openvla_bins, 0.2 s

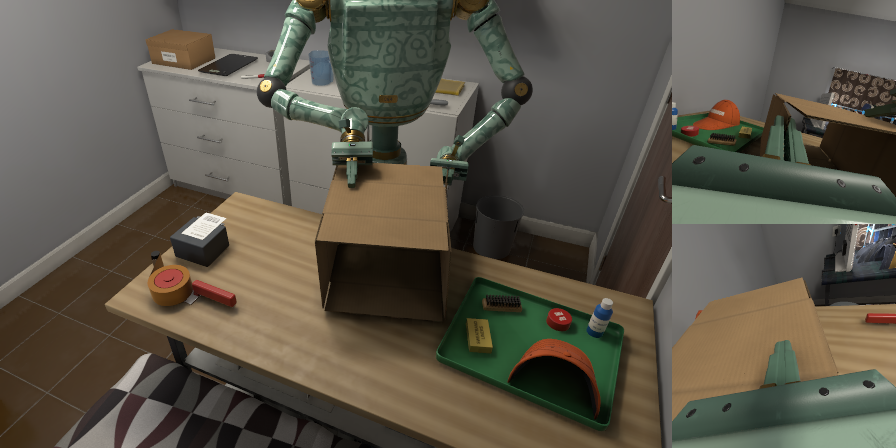R 41 -110 1279, -4 86 -51, -100 0 7, 0. L 314 -128 1369, -25 38 -89, -97 -15 21, 4. Base. Camera 919, -2 -80 -60

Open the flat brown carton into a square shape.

128 126 130 128 128 128 0 128 128 128 128 128 129 1 128 128 128
